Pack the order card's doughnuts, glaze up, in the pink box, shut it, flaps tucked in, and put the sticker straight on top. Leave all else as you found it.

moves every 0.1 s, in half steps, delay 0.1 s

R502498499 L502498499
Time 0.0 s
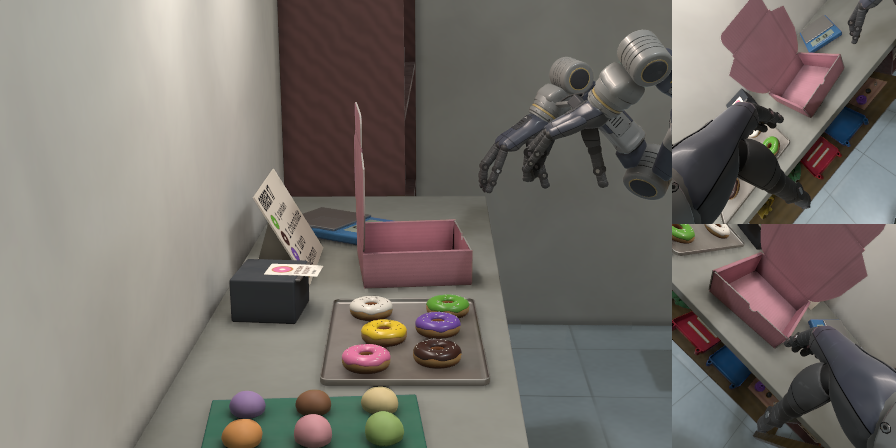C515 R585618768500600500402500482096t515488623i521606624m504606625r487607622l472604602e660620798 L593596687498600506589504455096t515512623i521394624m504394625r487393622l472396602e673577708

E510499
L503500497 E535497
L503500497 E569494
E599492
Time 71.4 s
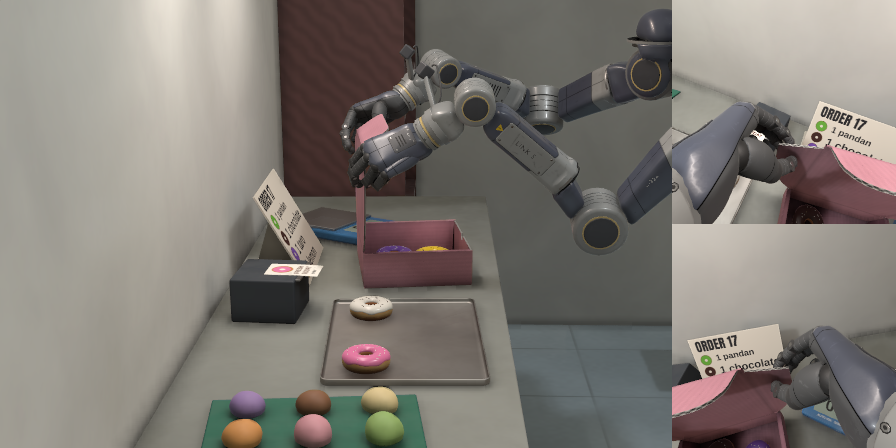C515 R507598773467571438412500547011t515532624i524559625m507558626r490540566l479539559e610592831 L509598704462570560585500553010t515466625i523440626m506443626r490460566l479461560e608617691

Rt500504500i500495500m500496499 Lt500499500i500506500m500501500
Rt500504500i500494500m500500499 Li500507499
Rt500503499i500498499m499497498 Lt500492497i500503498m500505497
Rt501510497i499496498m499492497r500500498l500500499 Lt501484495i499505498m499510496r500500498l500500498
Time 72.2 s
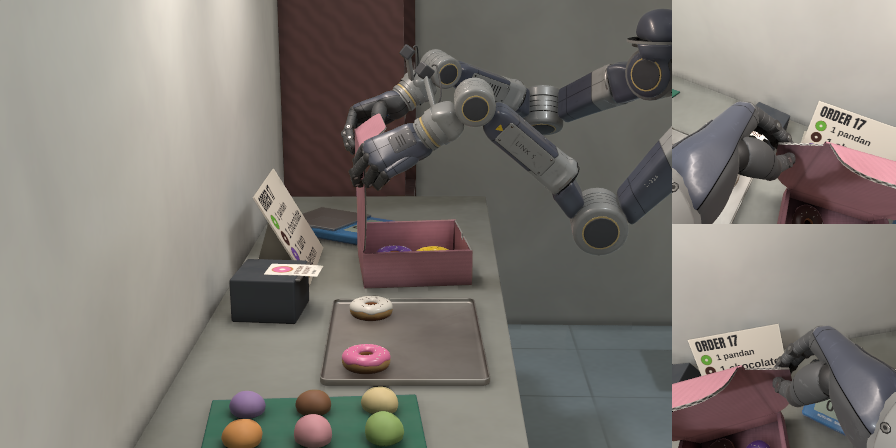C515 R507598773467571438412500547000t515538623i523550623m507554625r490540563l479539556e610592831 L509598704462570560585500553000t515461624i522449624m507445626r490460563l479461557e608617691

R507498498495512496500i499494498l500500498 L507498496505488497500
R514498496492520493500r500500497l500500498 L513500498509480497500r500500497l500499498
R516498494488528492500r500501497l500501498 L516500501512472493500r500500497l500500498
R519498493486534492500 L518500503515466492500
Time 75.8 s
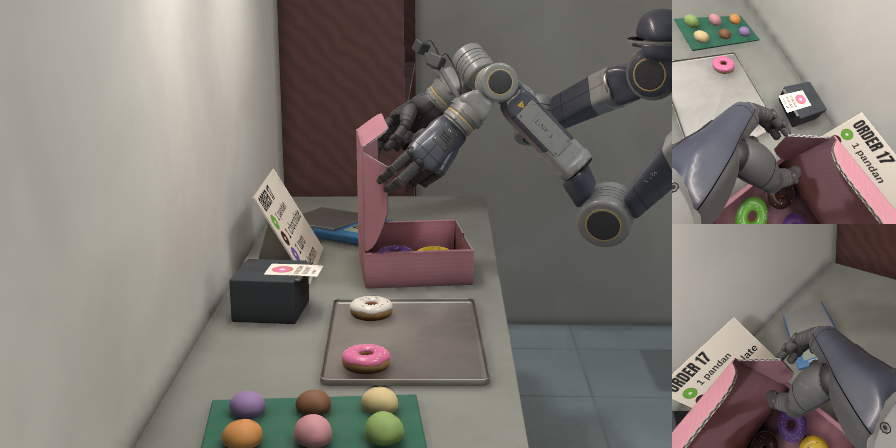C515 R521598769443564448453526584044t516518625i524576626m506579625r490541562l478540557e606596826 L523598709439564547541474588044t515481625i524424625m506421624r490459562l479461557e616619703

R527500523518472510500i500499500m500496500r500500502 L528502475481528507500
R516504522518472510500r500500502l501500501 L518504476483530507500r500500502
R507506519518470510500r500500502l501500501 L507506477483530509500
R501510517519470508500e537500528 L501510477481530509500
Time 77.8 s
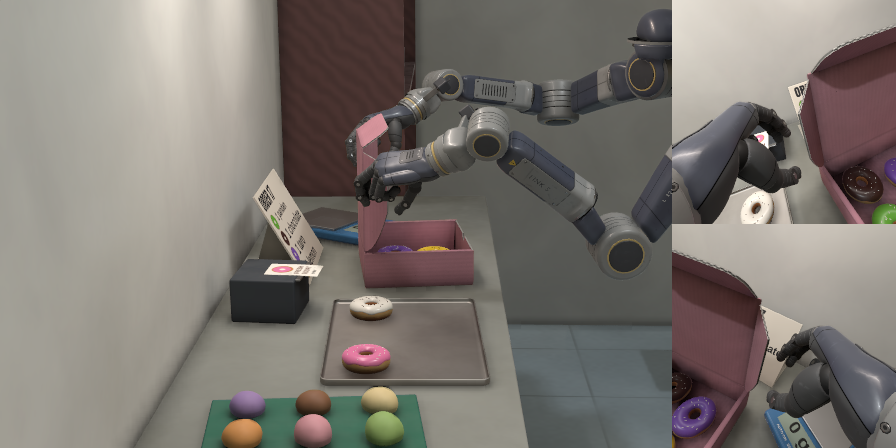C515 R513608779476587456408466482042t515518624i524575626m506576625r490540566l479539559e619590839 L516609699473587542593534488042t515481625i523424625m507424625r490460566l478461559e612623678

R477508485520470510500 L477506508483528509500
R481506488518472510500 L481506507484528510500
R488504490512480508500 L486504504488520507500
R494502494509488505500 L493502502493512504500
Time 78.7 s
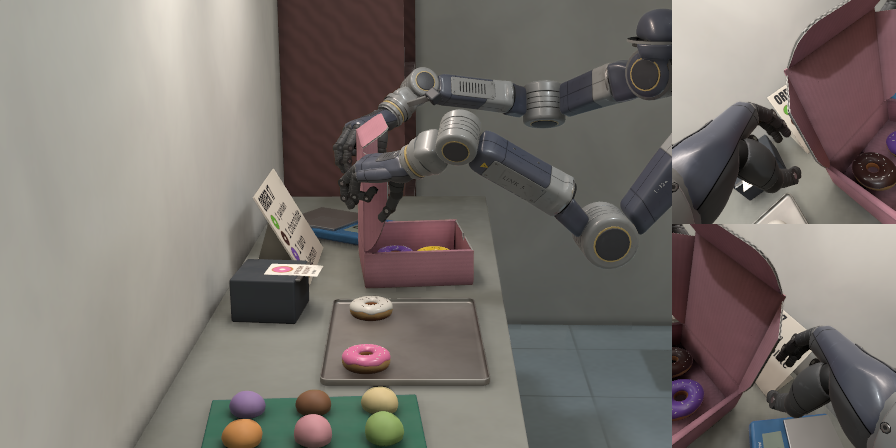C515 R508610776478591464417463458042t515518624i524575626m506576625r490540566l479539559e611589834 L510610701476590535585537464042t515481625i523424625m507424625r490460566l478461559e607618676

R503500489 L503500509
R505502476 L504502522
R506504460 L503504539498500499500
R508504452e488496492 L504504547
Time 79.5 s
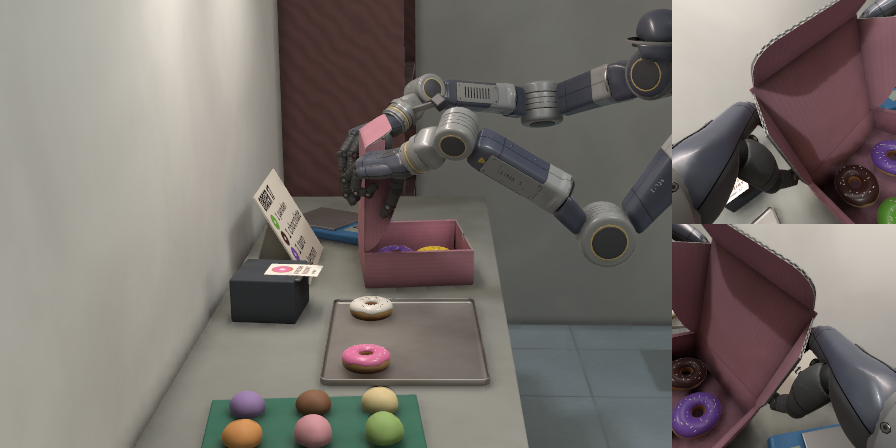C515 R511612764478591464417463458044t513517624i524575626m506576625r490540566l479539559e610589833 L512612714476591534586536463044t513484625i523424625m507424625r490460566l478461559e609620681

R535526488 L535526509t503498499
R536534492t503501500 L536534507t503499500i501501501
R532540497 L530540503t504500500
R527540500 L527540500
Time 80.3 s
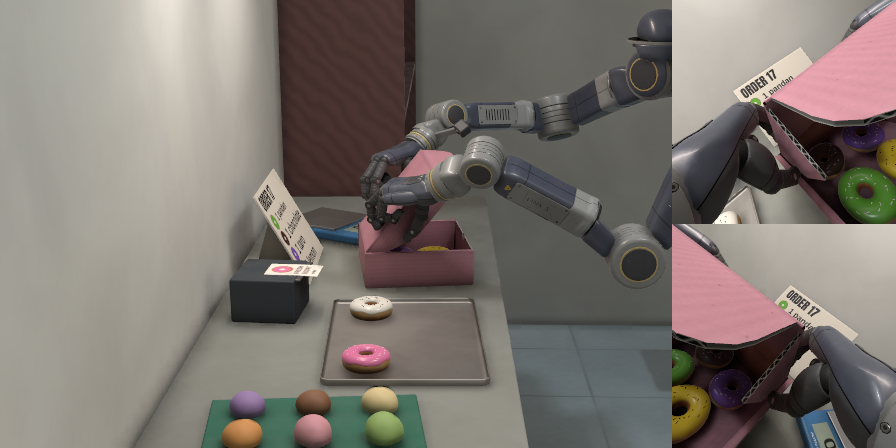C515 R521626763478591464417463458043t514518625i524576626m506576625r490540566l479539559e619598835 L523626715476591534585537463043t515482624i524424626m507424625r490460566l478461559e622630680

R505498510t503498500i500502500e505494506 L503526497i499502499
R508478515t503498500i500502500e507490511 L503520497t501499500i499501499
R519454518501502504500t501499500e515484519 L502520499t500495500i500504500m499503500
R533434516502502507500t499500500e525474528 Lt499494500i499505500r500500497l501499498
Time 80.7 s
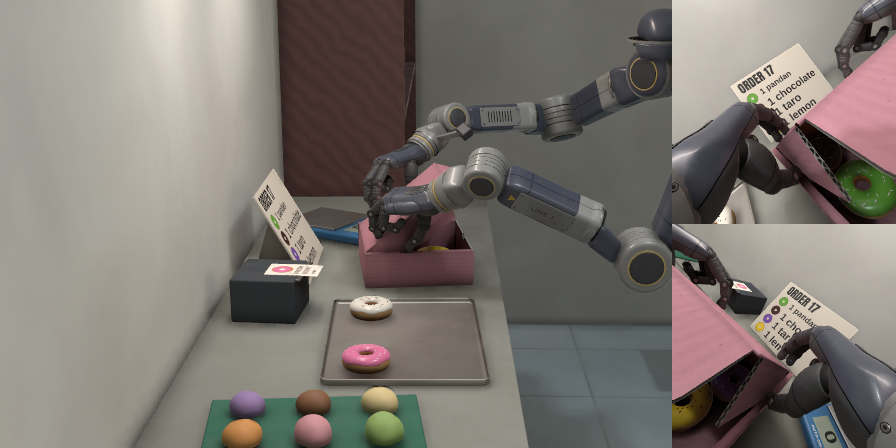C515 R523624765478591464417463458048t517515625i524578625m506578625r490540566l479539559e621596838 L523629715475590535585538463044t516481624i524421625m507423625r490460566l478461559e623631680

R545418511502504509500t498500499e531468530
R553412506502504509500e534468531 Ll501500497
R559420493502504509500t499500500e530472526 L501518498m500504499r500500497l500500498
R561432477503504511500
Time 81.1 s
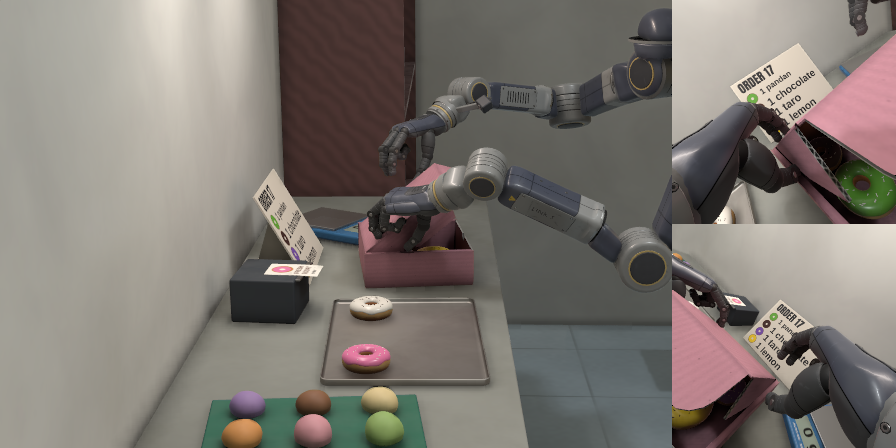C515 R531609768471589466419458460048t516515624i524579625m506578625r490540566l479539559e627591843 L523629715475590535585538463042t515479624i524422625m506423625r491460563l479460557e624631680

R566450455503504511500 Ll500499498
R572466436503504511500 Lr499499498l500499498
R573476424504506514500
R569484418504506516500 Ll500499498
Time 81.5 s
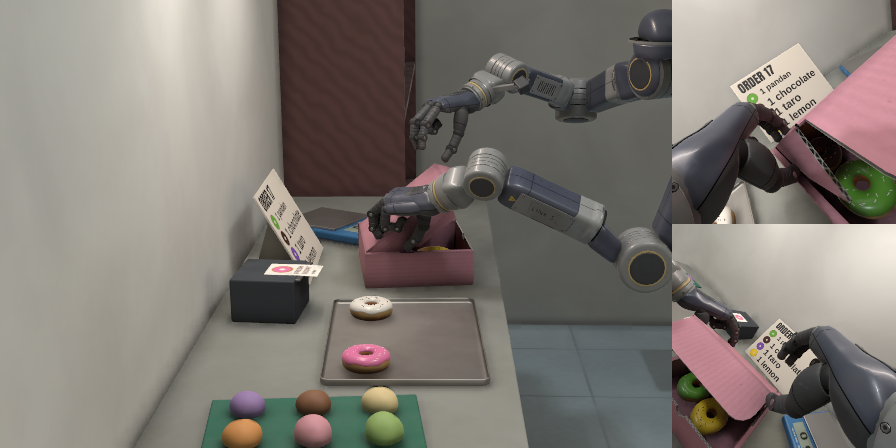C515 R548596757461587469422451462048t515515625i524579625m506578625r490540566l479539559e629592844 L523629715475590535585538463042t515479624i524422625m506423625r490460560l479460554e623631680

R549498415502506513500 Lr500499498
R531512411503506511500
R518522412503504511500e435542430
R510528419501504511500e449536434
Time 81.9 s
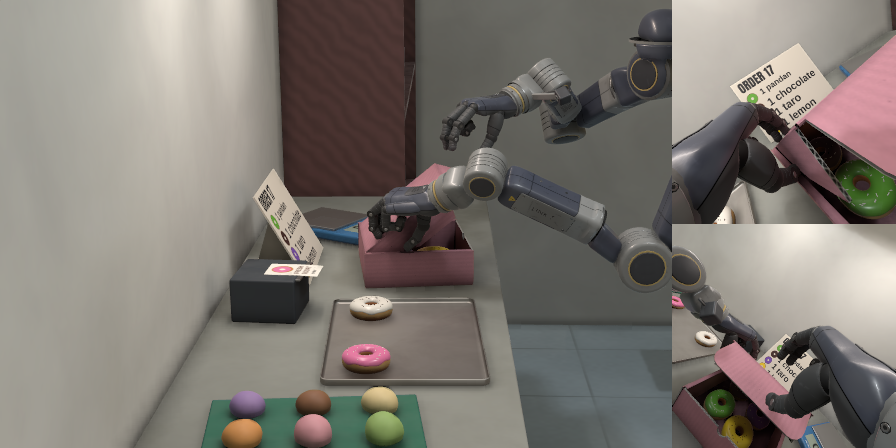C515 R557596741452584473425445464048t515515625i524579625m506578625r490540566l479539559e619600834 L523629715475590535585538463041t515479624i524422625m506423625r490459558l478459553e623631680

R504522447e468524453
R502510471501500504500 Lr500499499
R501504490501500502500 Li500505500
Lr500499500
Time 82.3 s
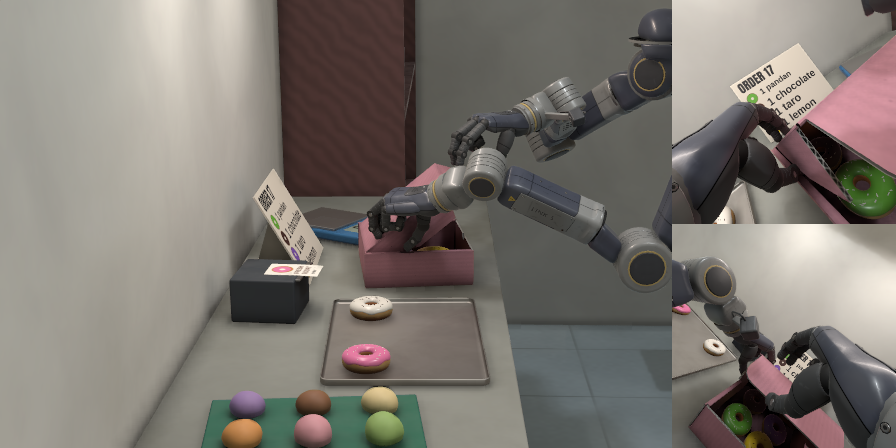C515 R558601728447581474427441465048t515515625i524579625m506578625r490540566l479539559e612606823 L523629715475590535585538463041t515478624i524422625m506423625r490458558l478459553e623631680

R500500500
hold
Lt500498500
Li499504500
R498500499 Lm500503500r500500501
R498502501 Ll500500501
Lt500499500
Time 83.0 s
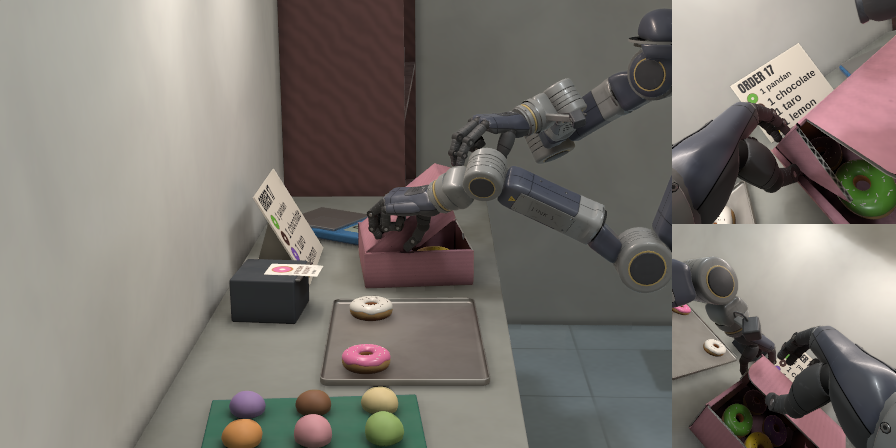C515 R558601728447581474427441465048t515515625i524579625m506578625r490540566l479539559e612606824 L523629715475590535585538463041t515478624i524422625m506423625r490458558l478459553e624631680

R500500500 Lr500501501
Ll501501501
hold
R494498500501500498500 Lr500500501
R485492500504500493500
R478486497505502489500
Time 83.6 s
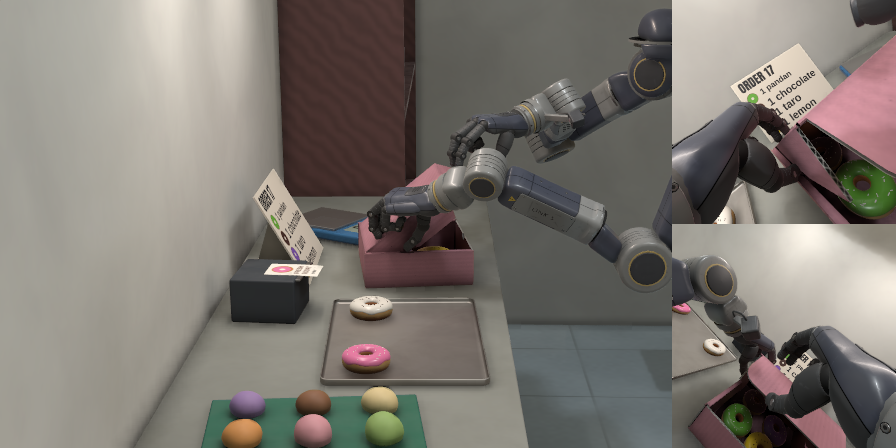C515 R557601729448582475426442464048t515515625i524579625m506578625r490540566l479539559e610604823 L523629715475590535585538463041t515478624i524422626m506423625r490459560l479460554e624631680

R470484495507502485500 Lt500499500l500500501
R475492494506500487500
R489506497
R496520501501500498500 Lt499500500
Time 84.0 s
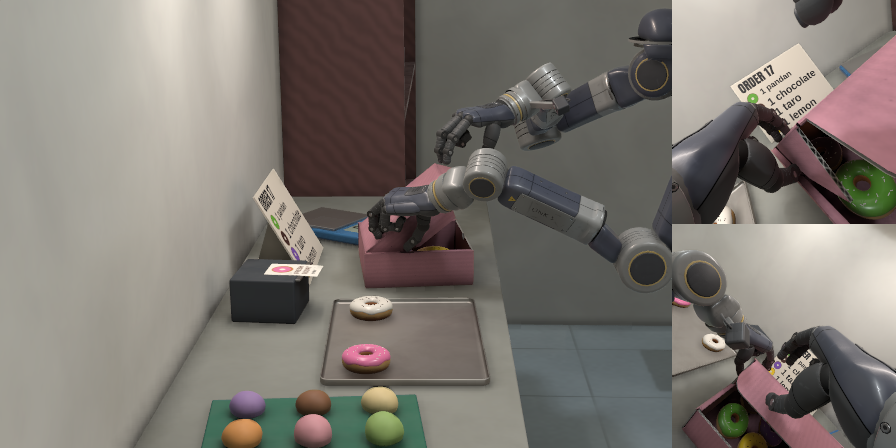C515 R552599728456587479421451462048t515515625i524579625m506578625r490540566l479539559e604598821 L523629715475590535585538463041t515478624i524422626m507423625r490458560l479460555e624631680

R496528501
R492530500e511512503
R490528499
R487524500
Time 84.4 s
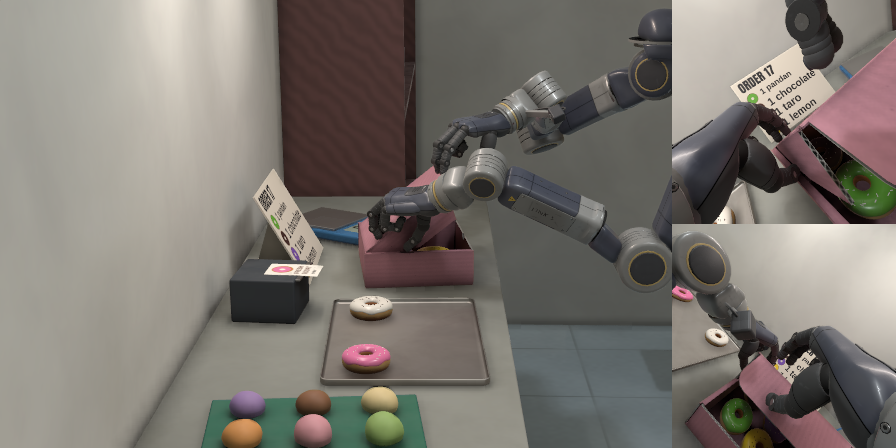C515 R550604728456587479421451462048t515515625i524579625m506578625r490540566l479539559e606601822 L523629715475590535585538463041t515478624i524422626m506423625r490458560l479460555e624631680

R484520499
R484516499
R484512499t499501499 Lt500501500i500503500m500502500r500500501
R488508498
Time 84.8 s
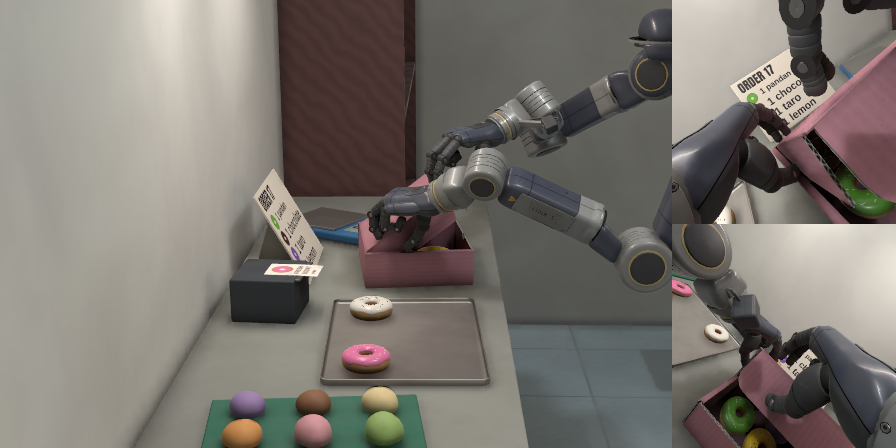C515 R547608728456588479421452462049t516514625i524579625m506578625r490540566l479539559e607603821 L523629715475590535585538463040t515478624i524422626m506424625r490458560l479460555e624631680

R492504500
Rt498502500
Rt498503500 Ll500500501
R498502499
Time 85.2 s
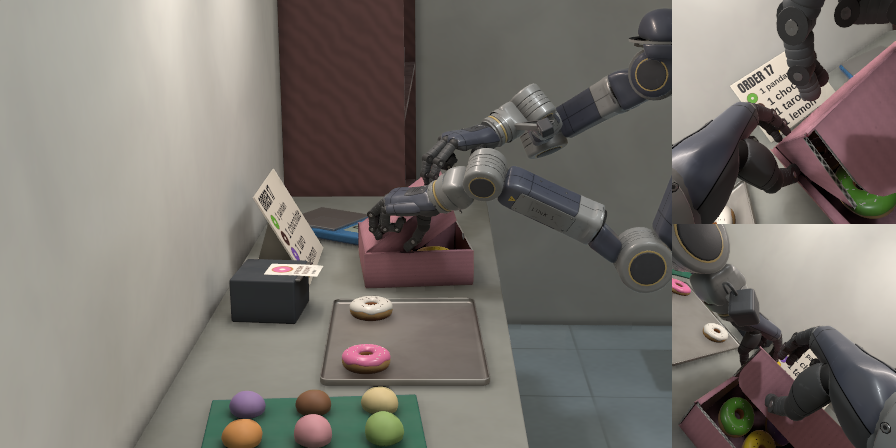C515 R546609728457588479421452462050t516514624i524579625m506578625r490540566l479539559e607603821 L523629715475590535585538463040t515478624i524422626m507424625r490458561l479460555e624631680

hold
Rt497504500
hold
R498502499499500502500
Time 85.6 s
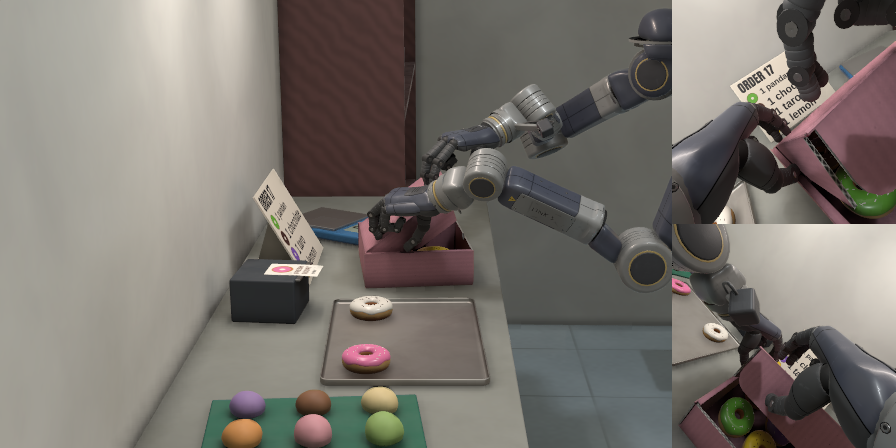C515 R546609728456588479421452462049t515514624i524579625m506578625r490540566l479539559e607603821 L523629715475590535585538463040t515478624i524422626m507423625r490458561l478460556e624631680

R500508500
R503518503498500506500
R507528504498500508500t498503500
R508534502496500507500
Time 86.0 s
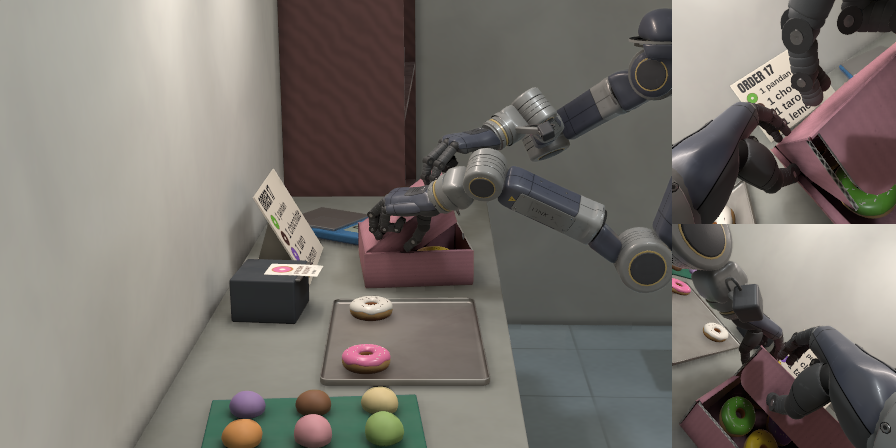C515 R547612728454586478422449463047t515516624i524579625m506578625r490540566l479539559e611607822 L523629715475590535585537463039t515477623i524423626m507424625r490458561l478460556e624631680

R508536502495500509500e538534505 Lt500503501i499502500m500501500r500501501
R508536502t499501500e536530505 Li499501500
R506536502499498504500t499500500i500499500e533526502 Li500502500m500501500r500501502l501501501
R504536501t499499500e527522500 Lt499506501i500501500m500499500r500500502l500500502
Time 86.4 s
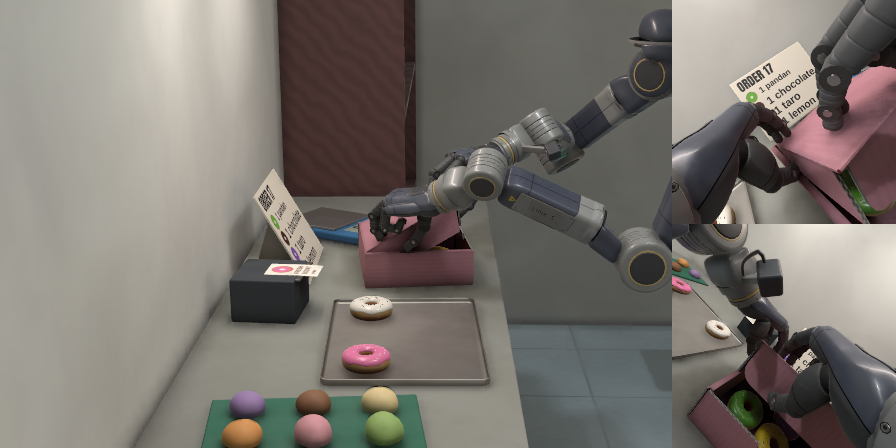C515 R549618728450583476425445464046t514517624i524579625m506578625r490540566l479539559e618613822 L523629715476591534585537463037t516476623i524424626m507425625r490459562l478460556e623631680

R502534501500500500500t500499500e519516499 Lt499507502
R500528500502502494500 Lt499508502m500499500r500500502l500500502
R498524499506500487500 Lt499509502r500500502
R496518499510500482500 Lt499510501
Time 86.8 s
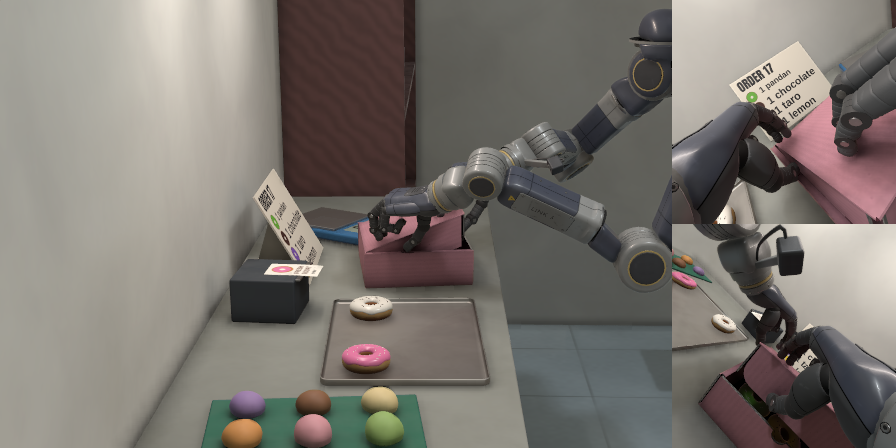C515 R550624728451584476424446464049t515514624i524579625m506578625r490540566l479539559e620615822 L523629715476591534585537463037t516476624i524425626m507424625r490459564l478460558e623631680

R496516499511500478500i499498500 Lt499511501
R497514497511500476500t499506500m500499500 Lt499513501l500500501
R499512498513500477500t500510499i500497500m500497500r500501498l500500499 Lt499514501
R501508498512500481500t500505500i500499500m500498500r500500499
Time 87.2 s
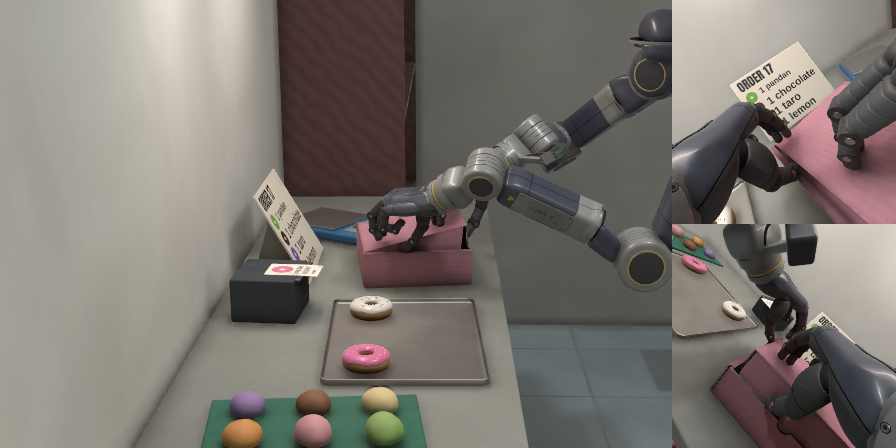C515 R550627728466592483417462460051t515513625i523579625m506579625r490540566l479539559e611608821 L523629715476591534585537463037t515476624i524425626m507424625r490459566l478461559e623631680

R504508499508500486500t500498500i501500500m500501500r500500501l500500501 Lt499515502
R506510502505500489500t500495500i500502500m500502500r500499501l500500501 Lt499516502
R508510502505500491500t500494500i500503500m500503500r500500501 Lt499517501
R508510502504500493500t500494500i500504500m500504500 Lt499518501
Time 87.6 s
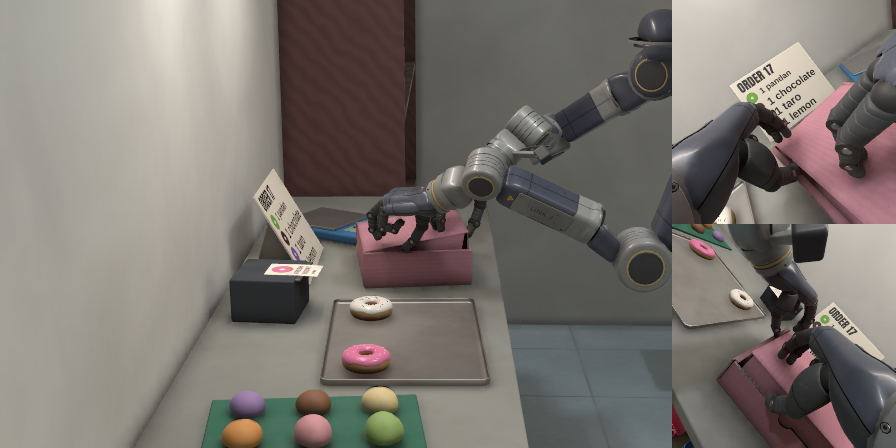C515 R551628729474596487414471459054t516512625i524581625m506581625r490540566l479539559e608605820 L523629715475591535585537463038t515477624i524425626m507424625r490459566l478461560e623631680

R508514502504500493500t500495500i500506500m500506500 Lt499519501
R506520502i500506500m500506500 Lt499520501
R506528502i500505500e508506502 Lt499520500
R506530502m500504501 Lt500521500
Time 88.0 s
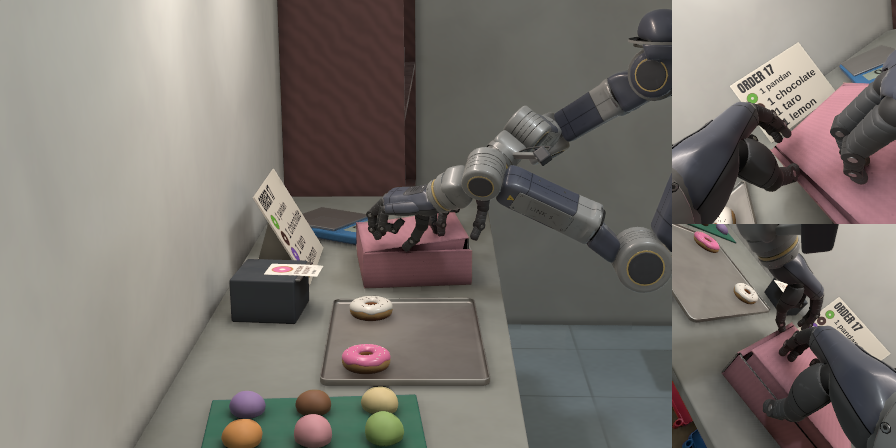C515 R552631729477597489413474458065t515506625i524586625m506586625r490540566l479539559e608606820 L522629715475591535585537463038t515478624i524425626m507424625r490459566l478461560e623631680

R504530499500500500500i500499500 Lt500522500
R502522499t499500500
Rm500501501 Lt500521500
hold
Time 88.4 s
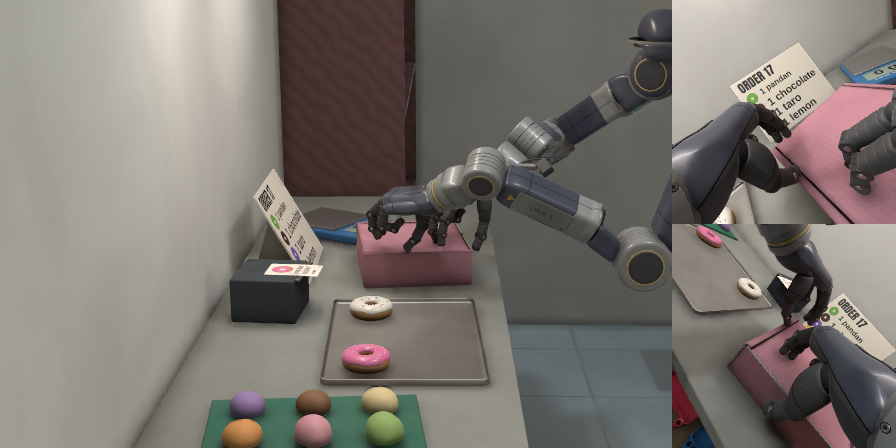C515 R552635729475596489413473458068t515506625i524587625m506589624r490540566l479539559e611608821 L522629715475591534585537463040t515480624i524425626m507424625r490459566l478461560e623631680

R501510498m500500502 Lt500522500
Rm500499502
Lt499523500
hold
Rm500499501
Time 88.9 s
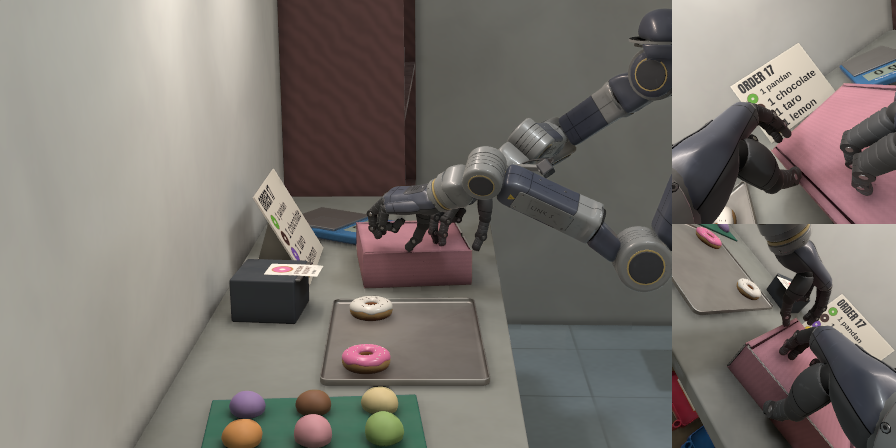C515 R552635729475596488414472458067t515506625i524587625m506589625r490540566l479539559e611608821 L523628715475590535585537463044t515483625i524425626m507424625r490459566l478461560e623630680

Rm500498501 Lt499519499
hold
R501506498 L504518499t499517499
R502498499 L504508499t499516500
R503478503m501498501 L505488497t499515500
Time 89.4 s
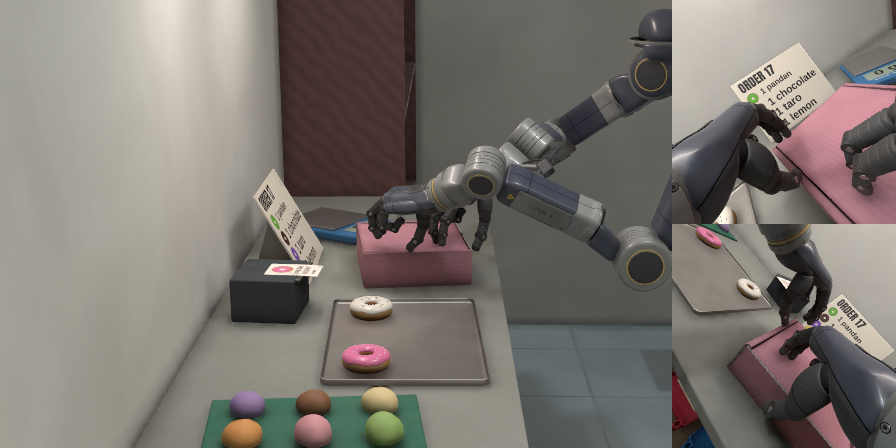C515 R552635729475596489413473458067t515506625i524587625m506588625r490540566l479539559e611608820 L523628715476591534585537463046t515485624i524425626m507424625r490459566l478461560e622630680

R504450507m501498501 L507460492t499512500
R500434521501496498500t500508500i500491500m500492500e485456523 L506436479500498506500t500494500i500503500m500503500
R491436543501488498500t500511500i500487500m500488499e501446544 L501430461498492512500t501489500
R475448563501480498500t500511500i500488500m500487499e521444561 L493442446497486516500t501488500i500502500m500503500
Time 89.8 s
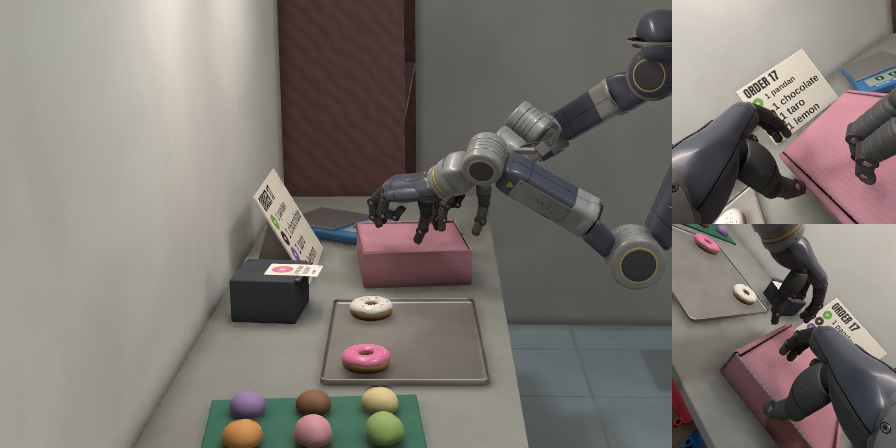C515 R552626732477597489413474457064t515507625i524586625m507585626r490540566l479539559e608603823 L523621713475591534585537463057t514497625i524426626m507425625r490459566l478461560e620629679

R457464579501472496500t500510500i500488500m500488499e531444562 L484454437497482522500t500488500
R446472588503468497500t500510500i500495500m500494500 L477462430496480526500t500497500i500501500m500502500
R443474591503468497500t500508500i500495500m500495500 L476466428496480526500t500494499i500504499m500504499r500500498l501500498
R446474590501468498500t500502500 L478466427496480526500t500496500i500500499m499500500r500500501l501500500
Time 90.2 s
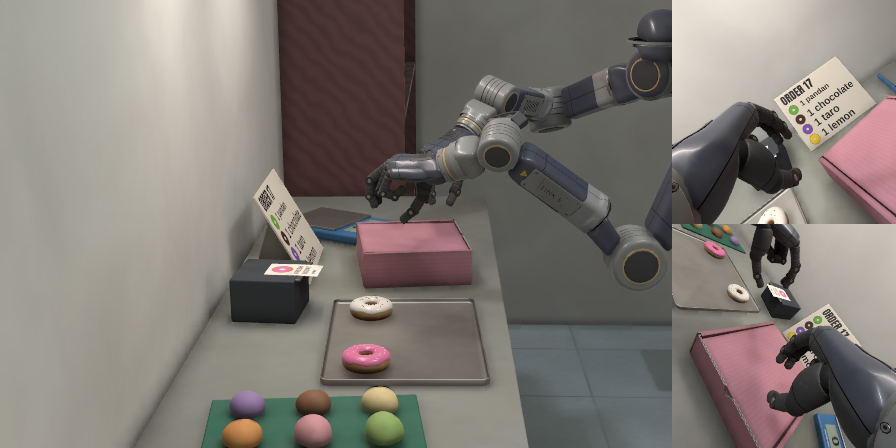C515 R542617751482597486425477438033t515522625i524570625m507570625r490540566l479539559e615588838 L518609698455585526582551474040t515483625i524428626m506428625r490459566l478461560e621629677

R449474587501468498500t501505498i499494499m500495498r500501498l500500498 L478466427496478526500t500495500i500501500m500501500r500501500
R457478573501472498500t500502500i500499500m500499500r500501500l501500500 L479468433496480526500t500498500i500497500m500498500r500500501
R468484551501478498500t500501500m500501500 L481472440497482522500
R481490530502486501500r500500501l500500501 L487480454499486516500i500499500
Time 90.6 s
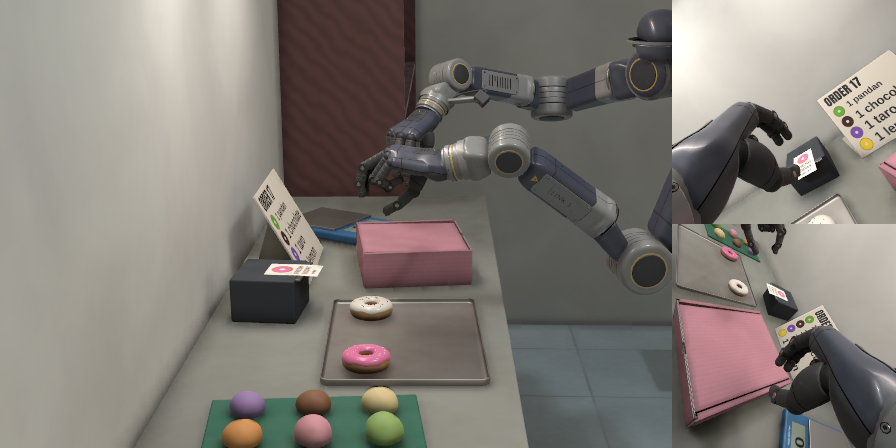C515 R532612767487598483437479425025t515526624i523566625m507566624r490541565l479539558e616587838 L513602684438576517575564484035t515479624i524429625m506429625r490460566l479461560e622630675

R495494511 L494488473499492510500
L500494487
L501498496499498502500
hold
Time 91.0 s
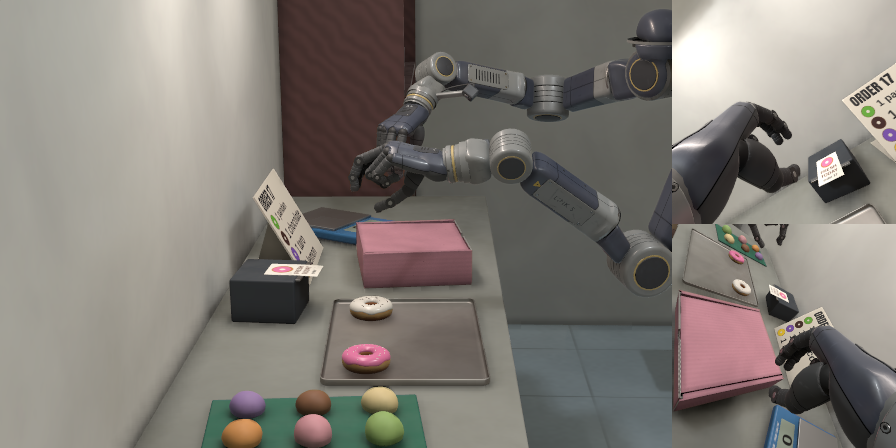C515 R529611771487598483442479421028t515525624i524568625m507569625r490541566l478539559e614586837 L510599677431571512570570488036t515479624i524428625m506428625r490459566l479461560e622631675

L502500501
hold
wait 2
R505498497
hold
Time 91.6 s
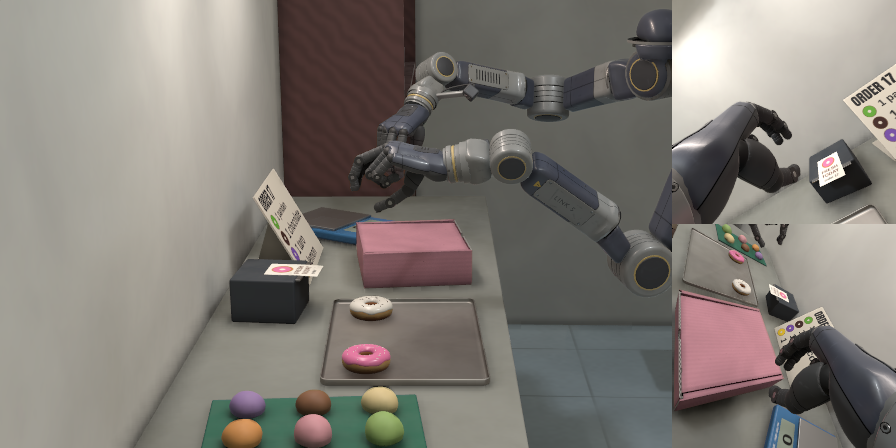C515 R529611771487598483442479421028t515525624i524568625m507569625r490541566l478539559e614586837 L510599677430571512570571488036t515479624i524428625m506428625r490459566l479461560e622631675

hold
hold
L494514500
L485534502
L472560504
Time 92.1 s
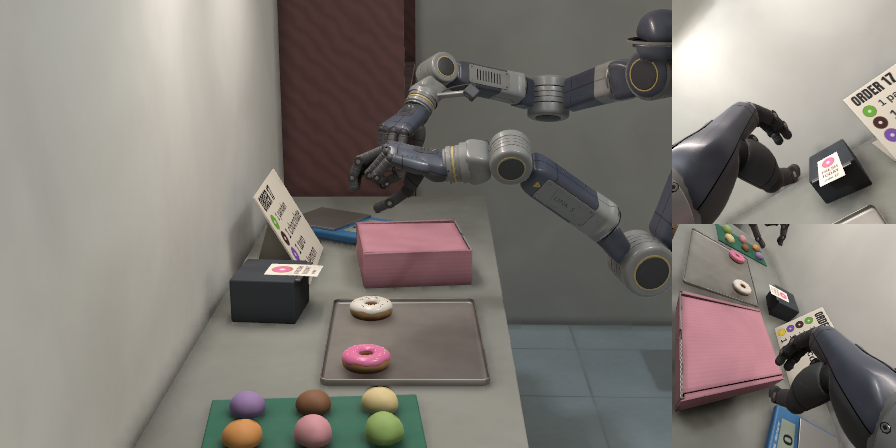C515 R530611771487598483442479421028t515525624i524568625m507569625r490541566l478539559e614586837 L510600677430571512570571488036t515479624i524428625m506428625r490459566l479461560e623631675

L462578507500502500500
L460582507
L465572504
L479546502
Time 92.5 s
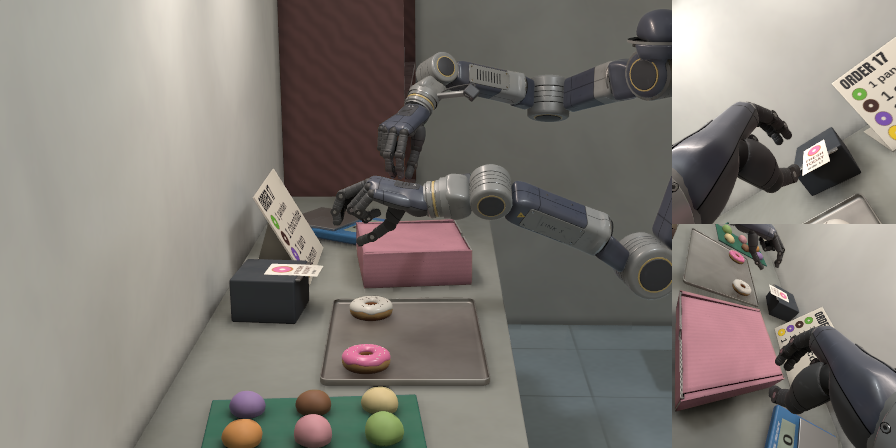C515 R530611771488598483442479421028t515525624i524568625m507569625r490541566l478539559e614586837 L501618679431571512570570488036t515479624i524428625m506428625r490459566l479461560e624632674

L491522502
hold
hold
L502498499
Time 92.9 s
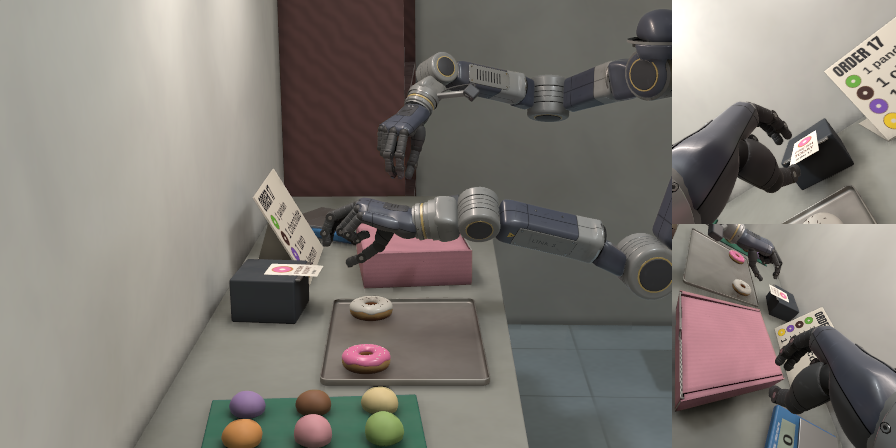C515 R530611771487598483442479421028t515525624i524568625m507569625r490541566l478539559e615586837 L498623679431571512570570488036t515479624i524428625m506428625r490459566l479461560e624632674

hold
L501500498
L496508499
L489516501501500502500
L480526504
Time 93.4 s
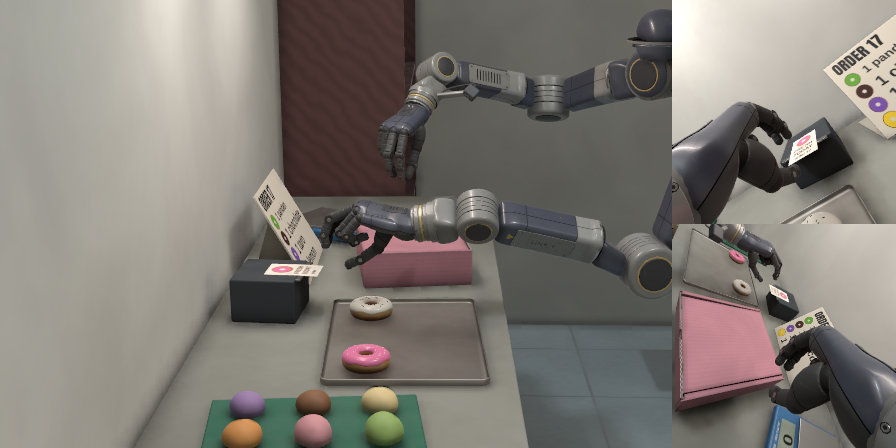C515 R530611771487598483442479421028t515525624i524568625m507569625r490541566l478539559e614586837 L497624679431571512570570488036t515479624i524428625m506428625r490459566l479461560e624631673

L472532504
L467526505
L467518505
L474508505
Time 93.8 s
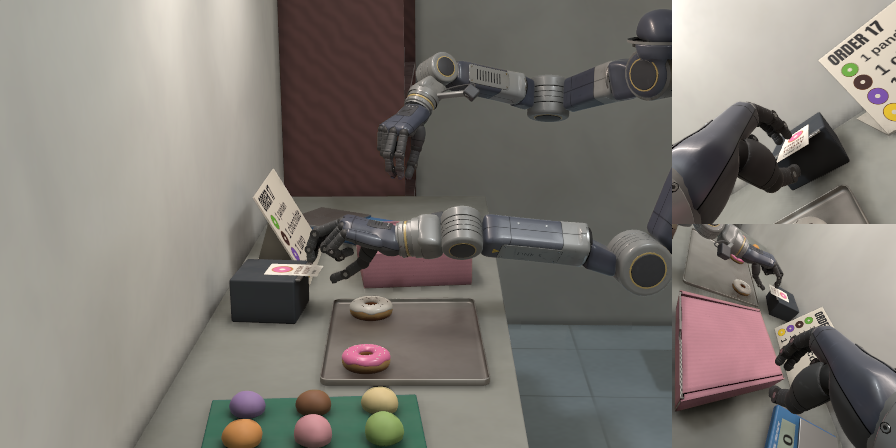C515 R530611771487598483442479421028t515525624i524568625m507569625r490541566l478539559e614586837 L490631681430570513569571488036t515479624i524428625m506428625r490459566l479461560e619628672

L480504502
L491502502
hold
hold
